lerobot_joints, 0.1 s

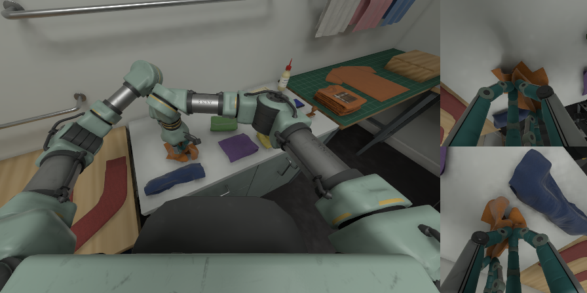R joints 83 -8 -87 81 -138 108 112, 459 161 501, 10 7 -99, -53 85 0, 0, tips 0 -12 147, 5 4 147, -5 3 148. L joints 69 32 -56 80 130 -141 -141, 552 218 501, -11 -8 -99, 53 -85 1, 0, tips 0 11 148, 5 -5 147, -5 -4 148. Torso joints 343. Base. Head 0 52. Camera 102 2 970, 62 0 -79, 0 -100 0
{"right_j1.pos": 83.4, "right_j2.pos": -8.4, "right_j3.pos": -86.7, "right_j4.pos": 80.9, "right_j5.pos": -137.8, "right_j6.pos": 108.2, "right_j7.pos": 112.4, "right_grip.pos": 0, "right_thumb_x.pos": 0.0, "right_thumb_y.pos": -11.6, "right_thumb_z.pos": 146.8, "right_index_x.pos": 4.8, "right_index_y.pos": 3.8, "right_index_z.pos": 147.1, "right_middle_x.pos": -5.4, "right_middle_y.pos": 2.6, "right_middle_z.pos": 148.0, "left_j1.pos": 69.0, "left_j2.pos": 31.6, "left_j3.pos": -56.4, "left_j4.pos": 80.5, "left_j5.pos": 130.0, "left_j6.pos": -140.8, "left_j7.pos": -141.0, "left_grip.pos": 0, "left_thumb_x.pos": 0.0, "left_thumb_y.pos": 10.8, "left_thumb_z.pos": 148.2, "left_index_x.pos": 5.0, "left_index_y.pos": -4.5, "left_index_z.pos": 147.0, "left_middle_x.pos": -5.3, "left_middle_y.pos": -4.5, "left_middle_z.pos": 148.1, "t1.pos": 342.9, "forward.pos": 0.0, "left.pos": 0.0, "turn_left.pos": 0.0, "pan.pos": -0.1, "tilt.pos": 51.7}

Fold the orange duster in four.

{"right_j1.pos": 85.8, "right_j2.pos": -8.2, "right_j3.pos": -85.8, "right_j4.pos": 80.6, "right_j5.pos": -136.0, "right_j6.pos": 109.3, "right_j7.pos": 110.2, "right_grip.pos": 10, "right_thumb_x.pos": 0.0, "right_thumb_y.pos": 6.0, "right_thumb_z.pos": 137.2, "right_index_x.pos": -16.9, "right_index_y.pos": -9.9, "right_index_z.pos": 130.5, "right_middle_x.pos": 17.3, "right_middle_y.pos": -9.9, "right_middle_z.pos": 130.4, "left_j1.pos": 72.4, "left_j2.pos": 31.8, "left_j3.pos": -58.6, "left_j4.pos": 79.7, "left_j5.pos": 133.1, "left_j6.pos": -141.5, "left_j7.pos": -138.8, "left_grip.pos": 12, "left_thumb_x.pos": 0.0, "left_thumb_y.pos": -9.9, "left_thumb_z.pos": 136.3, "left_index_x.pos": -16.5, "left_index_y.pos": 9.8, "left_index_z.pos": 131.2, "left_middle_x.pos": 16.9, "left_middle_y.pos": 10.2, "left_middle_z.pos": 130.7, "t1.pos": 342.9, "forward.pos": 0.0, "left.pos": 0.0, "turn_left.pos": 0.0, "pan.pos": -0.1, "tilt.pos": 51.7}
